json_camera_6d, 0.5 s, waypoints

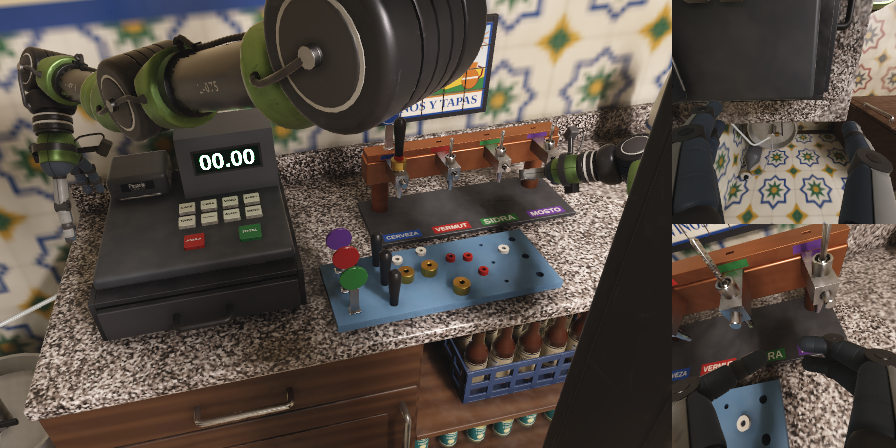R 446 -103 1164, -11 3 99, 99 -4 11, 31, tips 0 -25 128, 12 22 130, -12 25 130. L -456 -28 961, 4 80 60, 9 60 -80, 126, tips 0 75 145, 12 -74 147, -12 -74 147. Base. Camera 1687, -4 -80 -60
{"right": {"position": [0.446, -0.103, 1.164], "rotation": [-0.039, -0.999, 0.025, 0.993, -0.036, 0.111], "gripper": 0.031, "thumb": [0.000, -0.025, 0.128], "index": [0.012, 0.022, 0.130], "middle": [-0.012, 0.025, 0.130]}, "left": {"position": [-0.456, -0.028, 0.961], "rotation": [0.995, -0.088, 0.049, 0.093, 0.595, -0.798], "gripper": 0.126, "thumb": [0.000, 0.075, 0.145], "index": [0.012, -0.074, 0.147], "middle": [-0.012, -0.074, 0.147]}, "base": [0.000, 0.000, 0.000]}

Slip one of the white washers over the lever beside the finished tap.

{"right": {"position": [0.388, -0.009, 1.153], "rotation": [0.056, -0.812, 0.581, 0.998, 0.048, -0.029], "gripper": 0.030, "thumb": [0.000, -0.024, 0.130], "index": [0.012, 0.023, 0.130], "middle": [-0.012, 0.023, 0.131]}, "left": {"position": [-0.456, -0.028, 0.961], "rotation": [0.995, -0.088, 0.049, 0.093, 0.595, -0.799], "gripper": 0.126, "thumb": [0.000, 0.075, 0.145], "index": [0.012, -0.074, 0.147], "middle": [-0.012, -0.074, 0.147]}, "base": [0.000, 0.000, 0.000]}
